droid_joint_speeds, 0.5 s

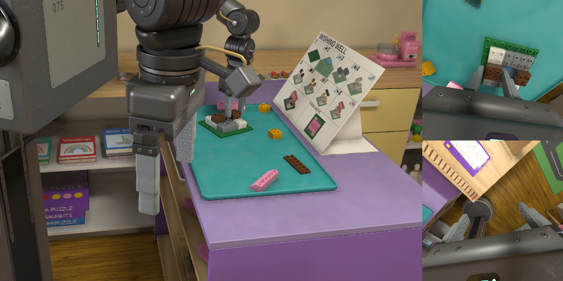R joints 145 45 -133 114 -76 33 150, 451 -367 1150, 0 0 -100, 0 -100 0, 110. L joints 87 85 -113 103 -65 -6 -113, 338 584 832, 0 0 -100, -64 -76 0, 39. Torso joints 751. Base. Camera 610 -820 1437, -21 87 -45, 96 26 5

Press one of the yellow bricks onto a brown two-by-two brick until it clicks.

[0.00, 0.00, 0.00, 0.00, 0.00, 0.00, 0.00, 0.00, 0.12, 0.05, 0.12, 0.00, -0.23, 0.06, 0.03, 0.64, 0.001, 0.000, 0.000, 0.000]
